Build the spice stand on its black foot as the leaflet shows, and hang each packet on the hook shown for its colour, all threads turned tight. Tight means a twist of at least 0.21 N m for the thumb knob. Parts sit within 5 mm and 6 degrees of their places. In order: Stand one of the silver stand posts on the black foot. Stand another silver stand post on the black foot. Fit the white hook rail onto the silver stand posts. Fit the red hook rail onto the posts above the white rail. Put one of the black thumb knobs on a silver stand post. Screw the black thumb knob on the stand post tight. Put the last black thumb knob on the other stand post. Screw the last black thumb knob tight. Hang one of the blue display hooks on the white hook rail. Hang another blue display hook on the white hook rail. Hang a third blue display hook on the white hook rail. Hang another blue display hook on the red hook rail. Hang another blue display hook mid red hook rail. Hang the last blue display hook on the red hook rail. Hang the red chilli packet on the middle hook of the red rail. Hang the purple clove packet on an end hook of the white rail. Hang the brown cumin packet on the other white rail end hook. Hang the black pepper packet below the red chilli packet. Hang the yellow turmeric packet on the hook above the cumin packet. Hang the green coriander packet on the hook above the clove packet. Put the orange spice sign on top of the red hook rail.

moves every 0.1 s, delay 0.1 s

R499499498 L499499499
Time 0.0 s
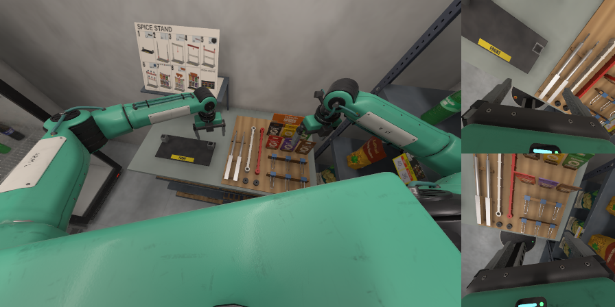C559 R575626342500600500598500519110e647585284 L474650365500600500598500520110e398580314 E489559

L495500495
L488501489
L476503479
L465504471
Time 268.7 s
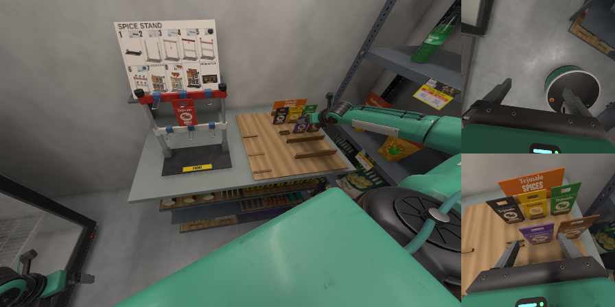C549 R602629424490570571599499515083e643558306 L368669249500600500590500544110e346563174 E474549

R498510510501500500500
R499509509
R499508508
R499507507
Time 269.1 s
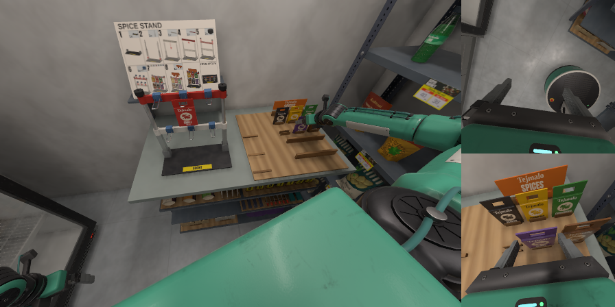C549 R601633428490569571599499515083e641558309 L368669249500600499590500544110e346563174 E474549

R499506506
R500503504
hold
hold
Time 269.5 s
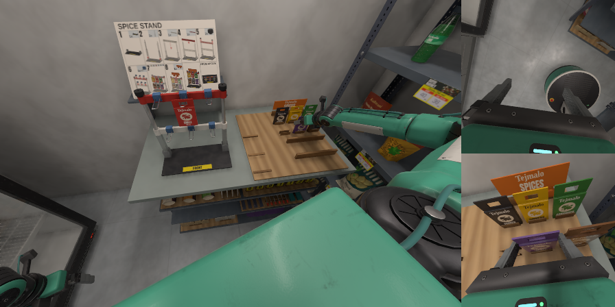C549 R601636431490569571599499515083e640559312 L368669249500600499590500544110e346563174 E474549

R499499498500500500497
hold
R500499499500500500497
R500499499500500500497
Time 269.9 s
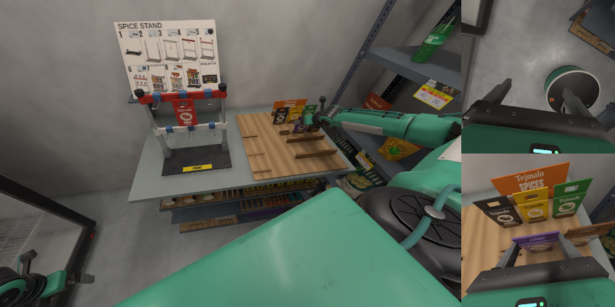C549 R601636431490569571599499515079e640559313 L368669249500600499590500544110e346563174 E474549

R500499499500500500497
R500499499500500500497
hold
R500499499500500500497
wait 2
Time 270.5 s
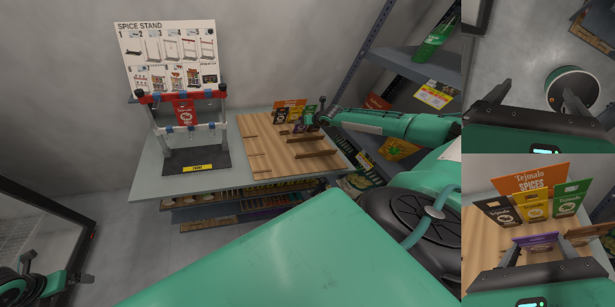C549 R601636431490570571599499515075e640559313 L368669249500600499590500544110e346563174 E474549

R500499499500500500497
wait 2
R500490499
R500481498
R501473495
R500469490
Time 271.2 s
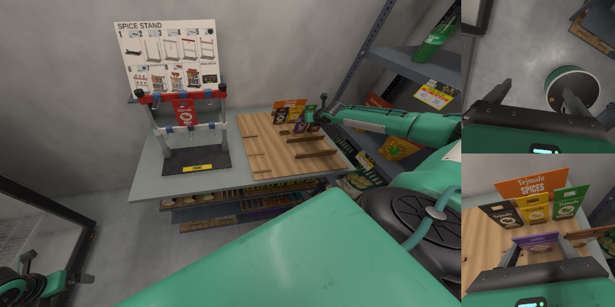C549 R601631430490570571599499515075e640559311 L368669249500600499590500544110e346563174 E474549

R491467482
R480470475
R466480472
R455492472
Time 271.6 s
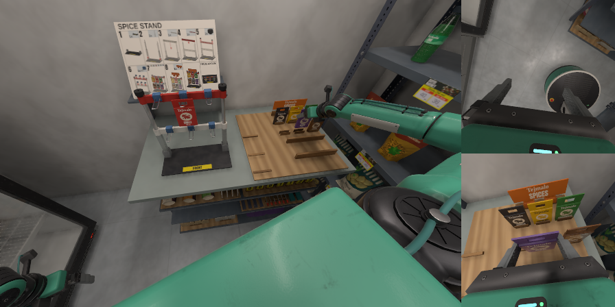C549 R593618422490569571599499515075e644557304 L368669249500600500590500544110e346563174 E474549

R450500472
R449500473
R450499472
R450500472
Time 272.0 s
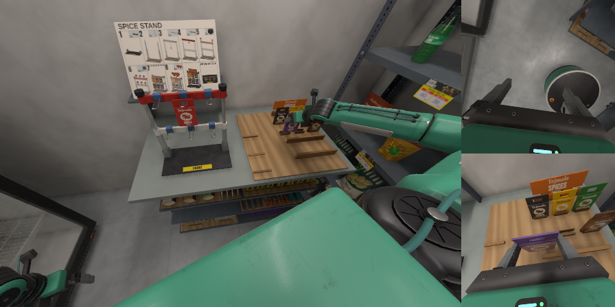C549 R573618410490569571599499515075e643557307 L368669249500600499590500544110e346563174 E474549

R450500472
R450500473e486500526 Le499500501
R450500473499500501500e483500529
R450499473e479500533
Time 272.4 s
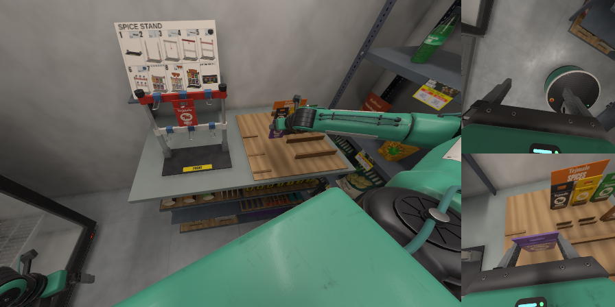C549 R552619399489569571599500515075e637559317 L368670249500600499590500544110e347564174 E474549

R450501472e475502535
R450499472
R451500472
R451500473
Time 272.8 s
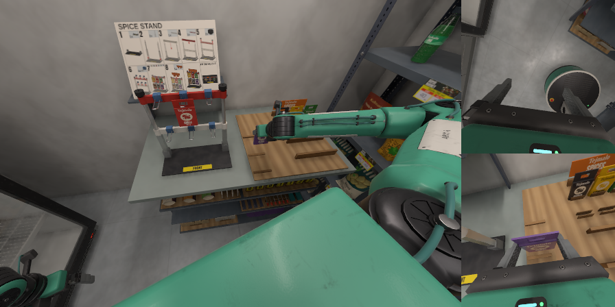C549 R531619388489570571599500515075e626559331 L368669249500600499590500544110e347563174 E474549

R451500473e455503540
R450500473
R450499473
R451499473
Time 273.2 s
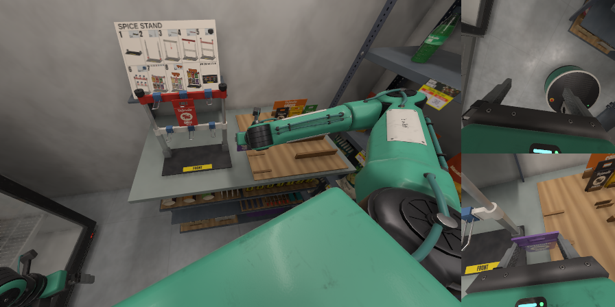C549 R509619377489569571599501515075e606561347 L368669249500600499590500544110e347563174 E474549

R452500473e440507530
R452500475e438506526
R456500483e444503520
R462499492e454505513
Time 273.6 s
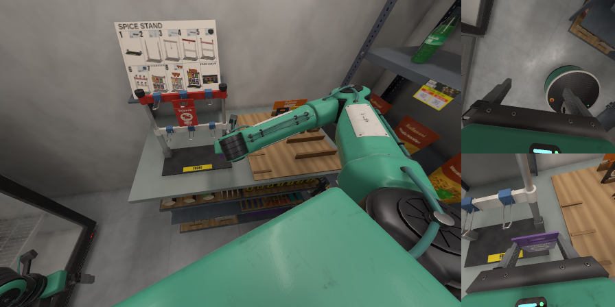C549 R489620367489570571599501515075e582564358 L369669248500600500590500544110e347563174 E474549

R472499502e469502508
R480499506
R490499505
hold
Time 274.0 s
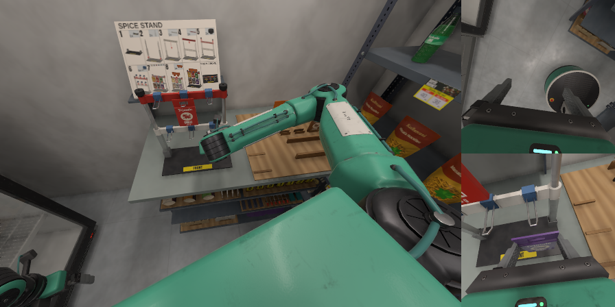C549 R480619368489570571599501515075e573564360 L369669248500600500590500544110e347563173 E474549

hold
hold
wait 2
R503500500
hold
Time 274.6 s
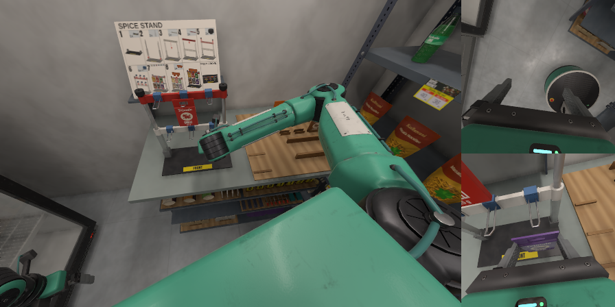C549 R480619368489570571599501515075e573564360 L369669248500600500590500544110e347563173 E474549

hold
hold
R501499506500500499500
R500499512
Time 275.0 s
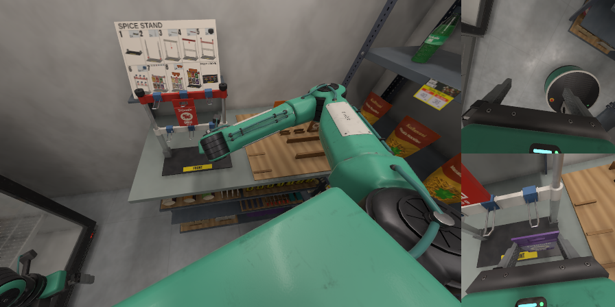C549 R480619369489570571599500515075e573564360 L369669248500600500590500544110e347563174 E474549

R500499515
R499500514
R499501514
R499502514
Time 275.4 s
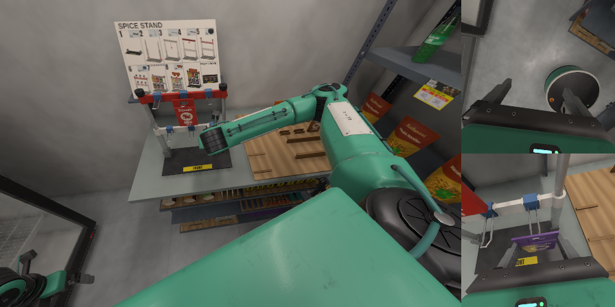C549 R479620375489570571599500515075e574564360 L369669248500600500590500544110e347563173 E474549

R499501516
R499500516e500497500
R499501513e498498500
R500501508e499500500
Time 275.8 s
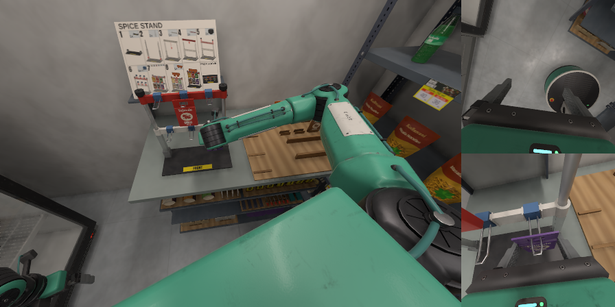C549 R478621381490570571599500515075e574564360 L369669248500600500590500544110e347564173 E474549

R501501503e499501500
hold
R501499499
hold
R501500499500500500508
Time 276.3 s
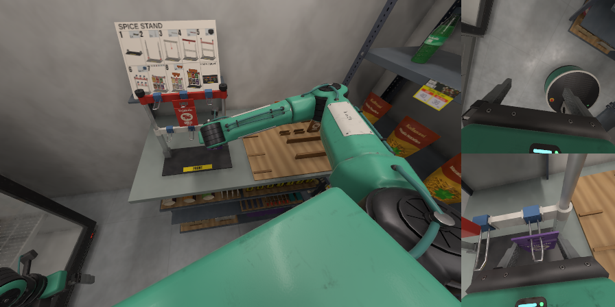C549 R478621383489570571599500515075e574564360 L369669248500600500590500544110e347563174 E474549

hold
hold
R502499500
R502498499
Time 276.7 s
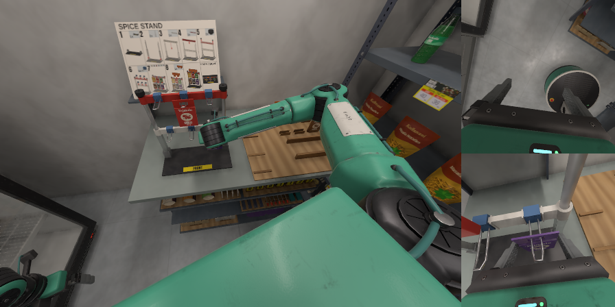C549 R478621383490570571599500515083e574564360 L369669248500600500590500544110e347563174 E474549

R502493493
R504488485
R508487474
R515491467e505496499
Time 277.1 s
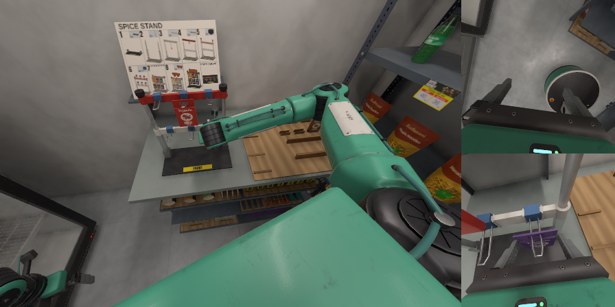C549 R479618379489570571599500515083e575563360 L369669248500600500590500544110e347563174 E474549

R529498471
R543504482
R552510498
R555512511e558498477
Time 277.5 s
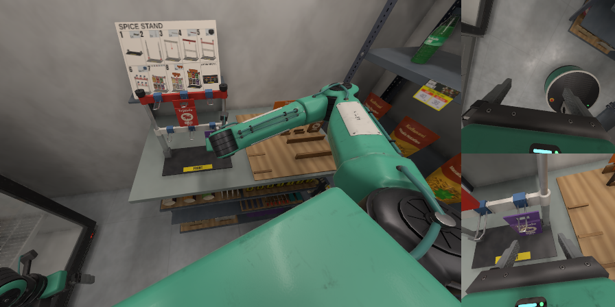C549 R492618369489570571599500515083e589564356 L369669248500600500590500544110e347563174 E474549

R555513517
R555512517
R555510517
R555508518e551493461
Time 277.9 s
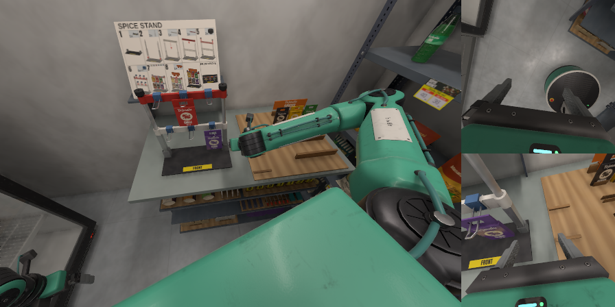C549 R515623376490570571599500515083e614562342 L368669248500600500590500544110e347563173 E474549

R554506520
R554505521
R555503521
R555500521
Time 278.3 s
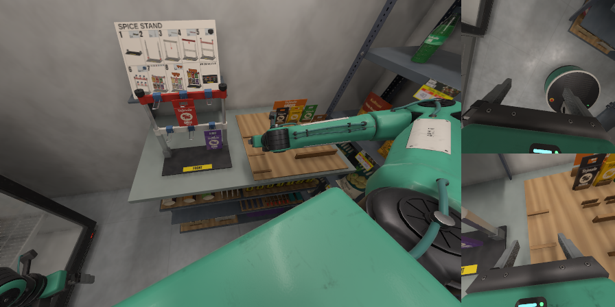C549 R534626384490570571599499515083e628560329 L368669249500600500590500544110e347563174 E474549

R554498522
R553497523500500501500
R553496523
R553495523
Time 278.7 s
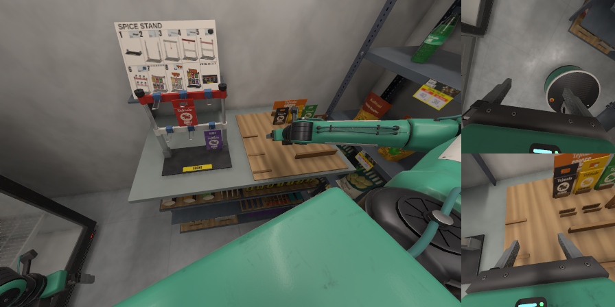C549 R560626395489570571599500515083e642558308 L368669249500600500590500544110e347563174 E474549

R553495523
R553496523
R553495523
R554495523e506501485 Le500500502
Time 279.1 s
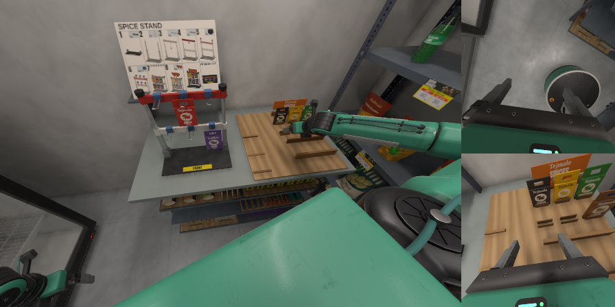C549 R582624405489570570599500515083e647556298 L368669249500600500590500544110e347563174 E474549

R554495523501500500500
R553495523
R553496522
R553496523
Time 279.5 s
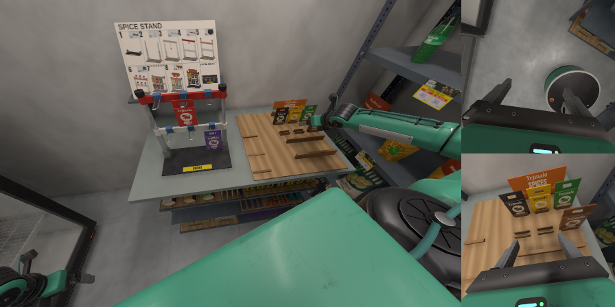C549 R601623414489570571599500515083e648557295 L368669249500600500590500544110e346563174 E474549

R549500523
R543505522
R526511517
R511514511
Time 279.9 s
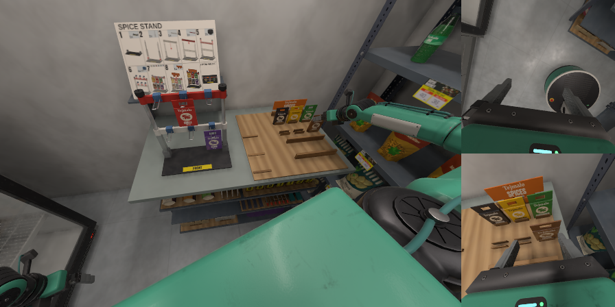C549 R623624424489570571599500515083e646556299 L368669249500600500590500544110e346563174 E474549

R501510504
R500503500
hold
hold
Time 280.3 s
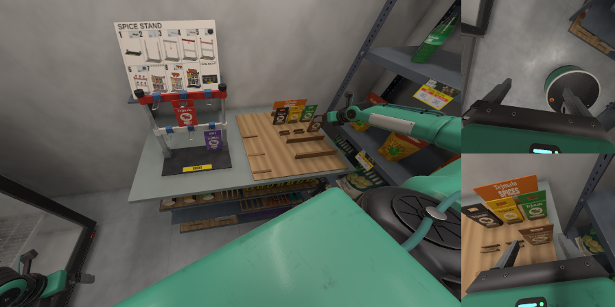C549 R625628426489570571599499515083e645557301 L368669249500600499590500544110e347563174 E474549

hold
hold
R498499499
R498498499
hold
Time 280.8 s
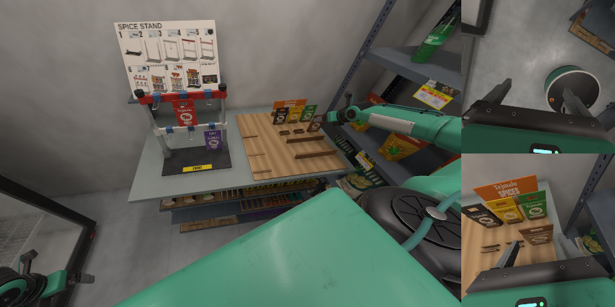C549 R624628427489570571599499515083e645557301 L368669249500600499590500544110e346563174 E474549

hold
hold
R500503502
R500508506
R499511509501500499500
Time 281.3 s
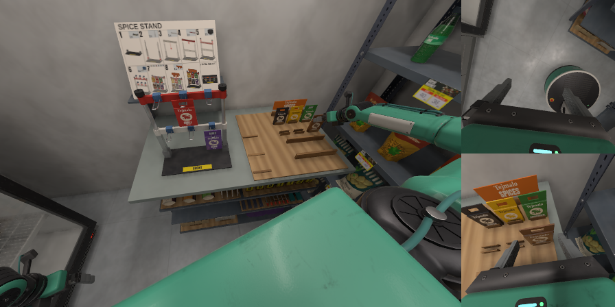C549 R624629427489570571599499515083e644557303 L368669249500600500590500544110e346563174 E474549

R499510509
R499509508
R499508508
R499507507
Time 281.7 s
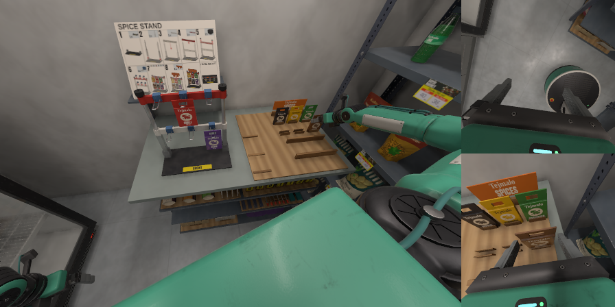C549 R624634431490570571599499515083e642558308 L368669249500600499590500544110e346563174 E474549

R499506506
R500503503
hold
hold
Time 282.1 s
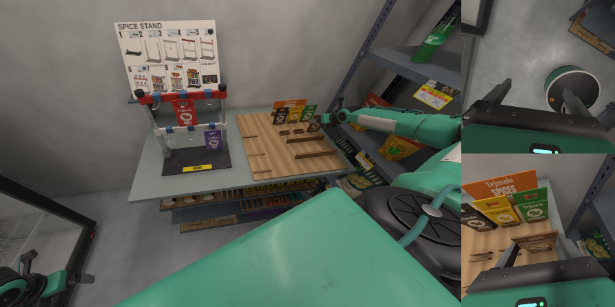C549 R624636434490569571599499515083e641559310 L368669249500600499590500544110e346563174 E474549

R500498499500500500497
hold
R499499499500500500497
hold
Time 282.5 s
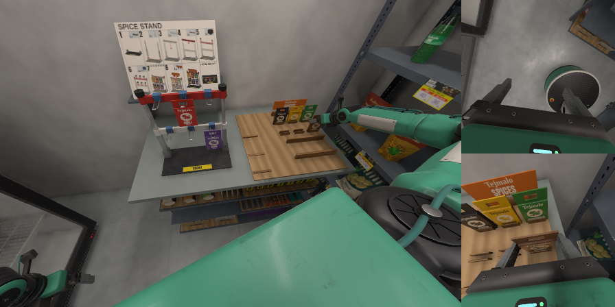C549 R623636434490570571599499515077e641559310 L368669249500600499590500544110e346563174 E474549

R500499499500500500497
hold
R500498499500500500497
hold
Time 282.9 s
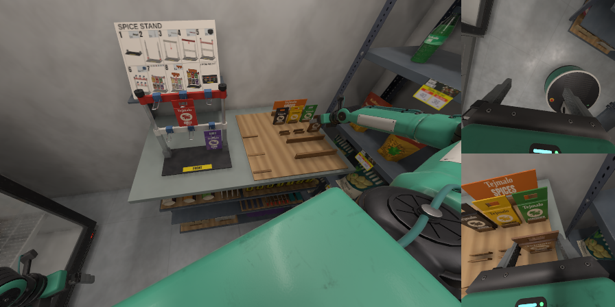C549 R623636434490570571599499515075e641559310 L368669249500600499590500544110e346563174 E474549

R500498499500500500497
hold
hold
R499490499
R500481498
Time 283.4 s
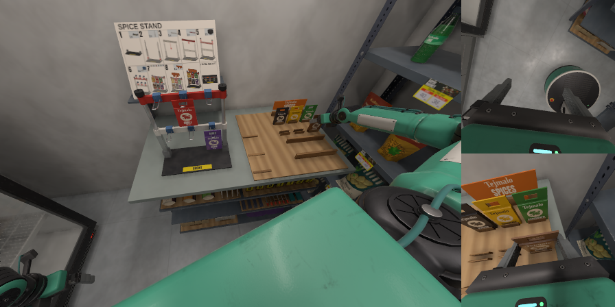C549 R624636434490570571599499515075e641559310 L368669249500600499590500544110e346563174 E474549

R500473495
R499470490
R491468482
R480471475e511499475 Le500499501
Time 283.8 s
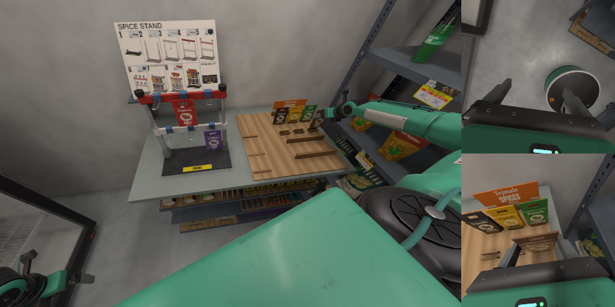C549 R623625431490570571599499515075e643557306 L368669249500600499590500544110e346563174 E474549

R466482472
R455495472
R449504473
R449505473
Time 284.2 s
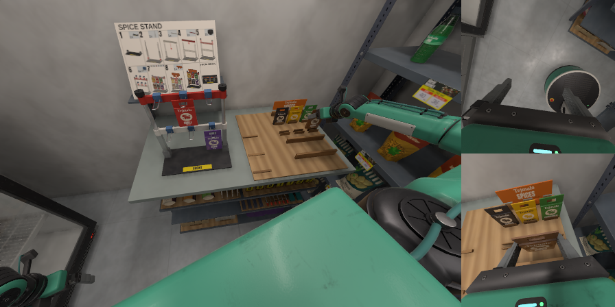C549 R606620419490570571599498515075e647557297 L368669249500600500590500544110e346563174 E474549

R450504473
R450504472
R450504472
R450504473
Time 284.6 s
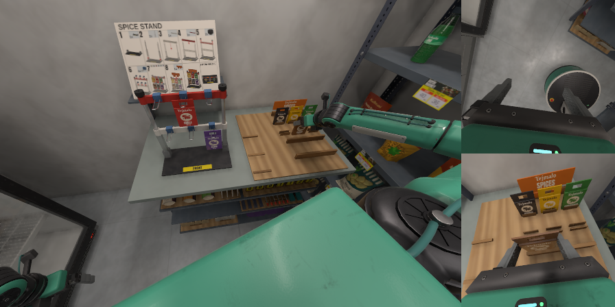C549 R585622408490569571599498515075e646557299 L368669249500600500590500544110e346563174 E474549

R449503473
R450504473
R450504473
R450504473499500500500
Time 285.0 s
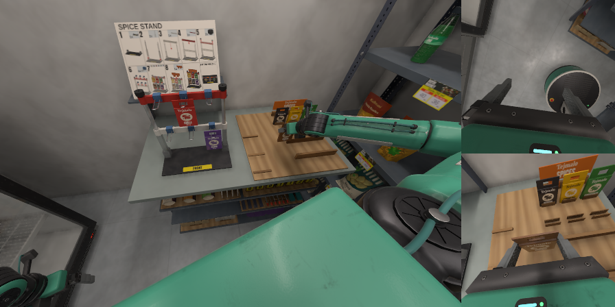C549 R564624397490569571599499515075e643558307 L368669249500600499590500544110e347563174 E474549

R450503473
R451504474e479504536
R451504474e474503540
R451503474
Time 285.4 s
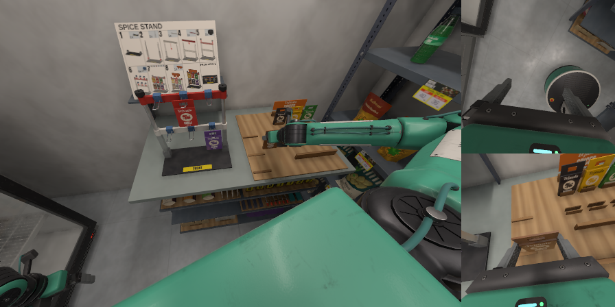C549 R543626387490570571599499515075e634560322 L368669249500600499590500544110e346563174 E474549

R450503473
R450503474
R450503476
R449501478e449510541
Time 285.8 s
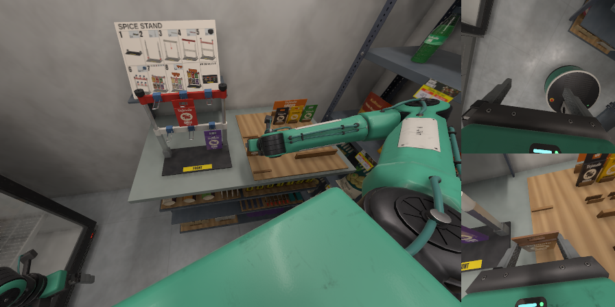C549 R524627377490570571599499515075e622562335 L368669249500600500590500544110e347563174 E474549

R448499479e443509539
R448498481e440509535
R447497482e438507531
R446495484e437507526
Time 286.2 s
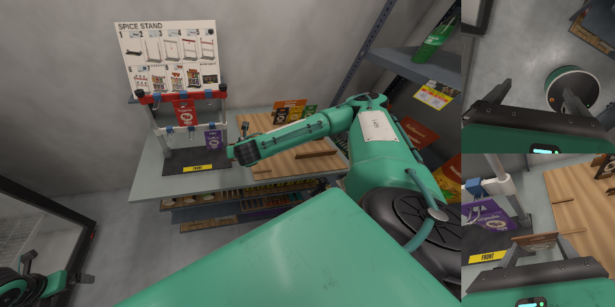C549 R499627368490570571599500515075e593567354 L369669249500600499590500544110e347563174 E474549

R446494487500499500500e437507520
R447494488e438506515
R447492490e440504511
R446491490e439502507
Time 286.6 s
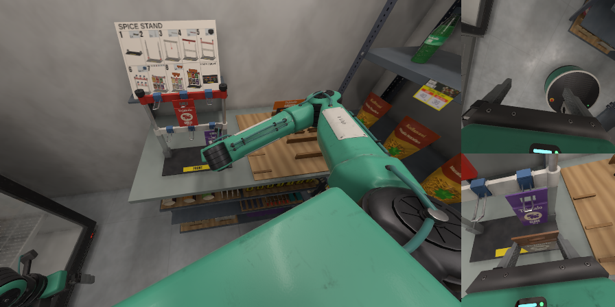C549 R476625363489570571599499516075e567570361 L369669248500600500590500544110e347563174 E474549

R446491491e441502503
R446491491e443501500
R446491492e446501497
R448491493e448500494
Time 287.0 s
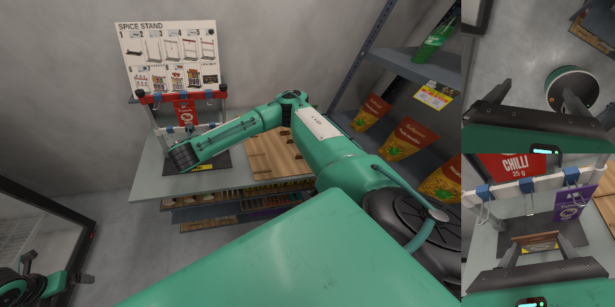C549 R453621359489570571599499515075e543570361 L369669248500600500590500544110e347563174 E474549

R454492497500500501500e456498493
R462495502
R472497507
R481498508
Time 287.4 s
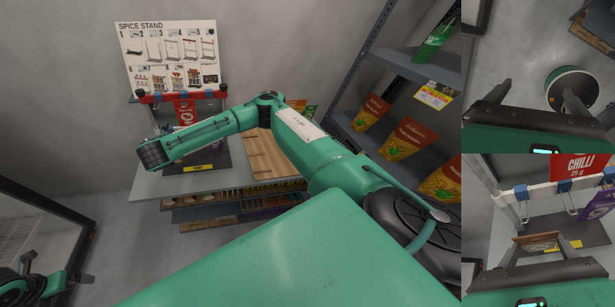C549 R437619360489570570599500515075e528570358 L369669249500600500590500544110e348563174 E474549

R491499506
hold
hold
hold
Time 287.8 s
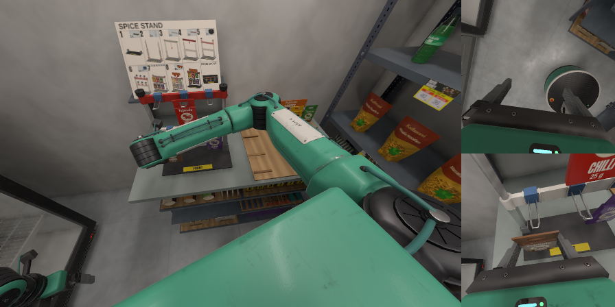C549 R434619361489570570599500515075e526570358 L369669249500600500590500544110e347563174 E474549

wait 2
R503499499
hold
R503499500
R502499500
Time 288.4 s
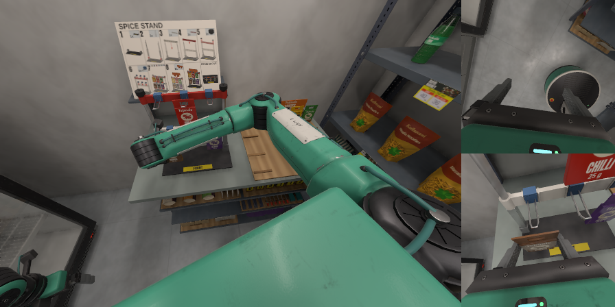C549 R434619361489570571599500515075e527570358 L369669248500600500590500544110e347563174 E474549

hold
hold
R500499504
R499499510
R499499514
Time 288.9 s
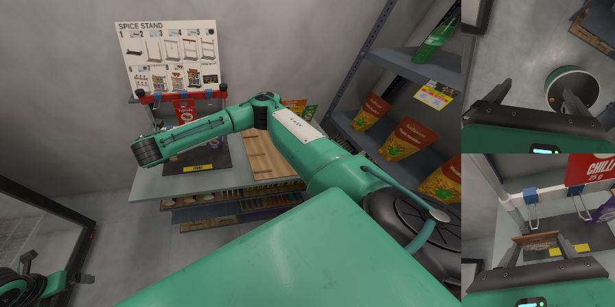C549 R434619363489570571599500515075e527570358 L369669249500600500590500544110e347563174 E474549

R499500514
R499501514e500499500
R499502514e500499500
R499501516e499498500
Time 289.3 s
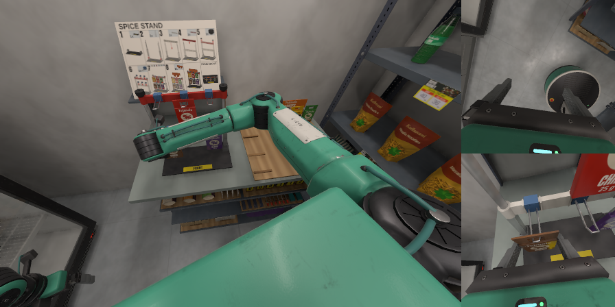C549 R433620369489570571599500515075e528570358 L369669248500600500590500544110e347563174 E474549

R499500516e499499500
R500500513
R500501508
hold
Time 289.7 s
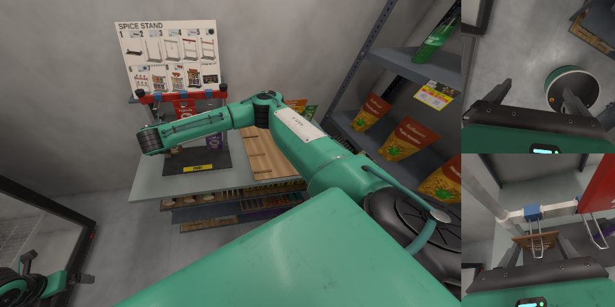C549 R432621375489570571599500515075e528569358 L369669248500600500590500544110e347563174 E474549

hold
R501499499
hold
R502499500499501500508
hold
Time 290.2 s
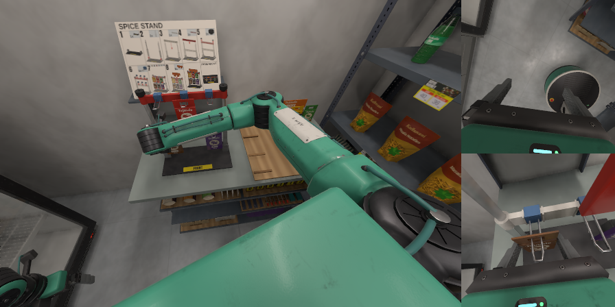C549 R432621375489570570599500515076e528570358 L369669248500600500590500544110e347563174 E474549

R501499499
hold
hold
R503494494
